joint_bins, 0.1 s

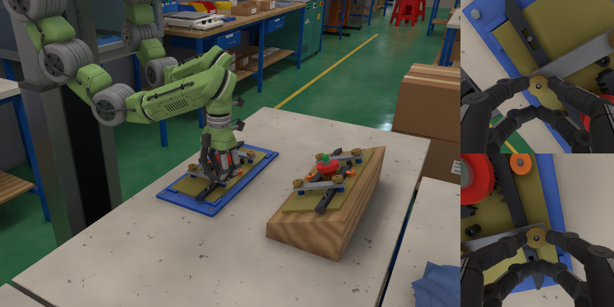R joints -11 23 16 74 118 150 143, 566 -104 56, 0 0 -100, 97 -23 0, 18, tips 17 -17 146, 18 16 146, -18 6 142, -18 -5 142. L joints -20 -11 52 72 62 -151 -130, 461 62 57, 0 0 -100, 84 -54 0, 18, tips 19 18 147, 18 -16 147, -18 -6 143, -18 5 143. Torso joints 699. Base. Camera 1057 -899 598, -44 77 -45, 87 50 0

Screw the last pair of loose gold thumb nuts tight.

128 127 128 129 127 129 130 6 128 128 128 128 128 128 128 128 128 128 128 128 128 128 124 133 132 124 105 6 128 128 128 128 127 129 128 128 128 128 128 128 128 128 128 128
